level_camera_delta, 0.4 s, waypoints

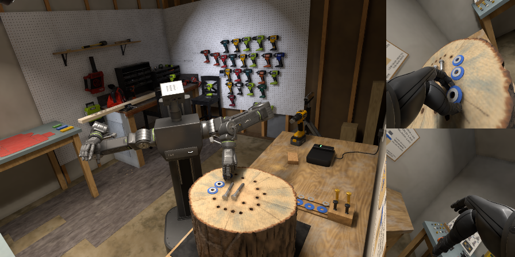R -499 466 896, 5 77 -64, 5 -64 -76, 81, tips 13 -10 103, 18 89 104, 3 90 105, -11 90 102, -24 88 86. L 75 596 865, 0 100 0, 16 0 99, 37, tips 12 -14 105, 20 -63 105, 5 -63 105, -9 -36 48, -19 -35 44. Base. Camera 1566, -5 38 92, 99 12 0

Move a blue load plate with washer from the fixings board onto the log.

R500500500501501500500t500500500 L500502500500500500486t500498500i500501500m500501500r500500500l500500500 B500500500
